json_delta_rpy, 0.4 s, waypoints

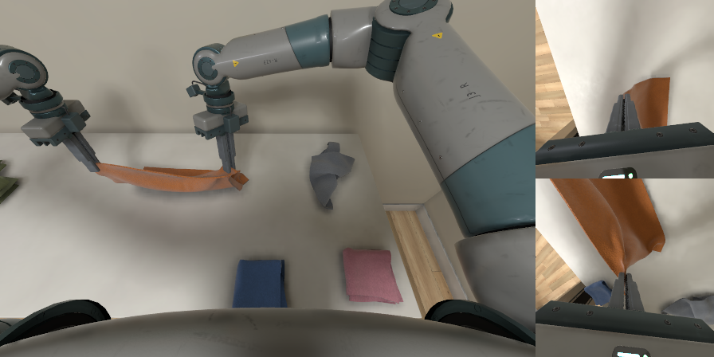R 496 112 1018, -28 0 -96, 72 -66 -21, 5. L 496 491 1019, -17 0 -99, 99 0 -17, 3. Base. Head 0 55. Camera 130 3 1489, 57 0 -82, 0 -100 0

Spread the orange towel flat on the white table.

{"right": {"position": {"x": -62.5, "y": -0.5, "z": -22.1}, "rotation": {"roll": -0.1, "pitch": -4.8, "yaw": -1.2}, "grip": 0.00}, "left": {"position": {"x": -62.7, "y": 0.3, "z": -22.9}, "rotation": {"roll": -0.2, "pitch": 0.3, "yaw": 0.0}, "grip": 0.00}, "base": {"forward": 0.1, "left": 0.0, "turn_left": 0.0}, "head": {"pan": 0.0, "tilt": -0.1}}
